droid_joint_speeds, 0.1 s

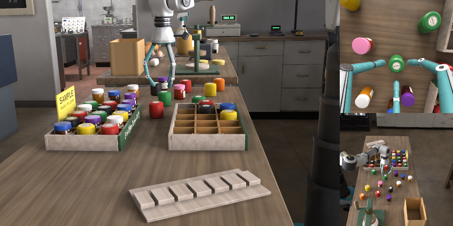R joints 78 37 -94 101 78 -81 -5, 581 -137 84, 0 0 -100, 35 94 0, 62, tips 0 -37 199, 32 18 199, -32 19 199. Torso joints 461. Base. Camera 332 1199 351, 16 -95 -27, -99 -16 -3

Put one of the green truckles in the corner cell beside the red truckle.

[-0.14, -0.05, -0.05, -0.12, -0.12, 0.12, -0.03, 0.65, 0.000, 0.000, 0.000, 0.000, 0.000, 0.000, 0.000, 0.000, 0.000, 0.000, 0.000, 0.000, 0.00]
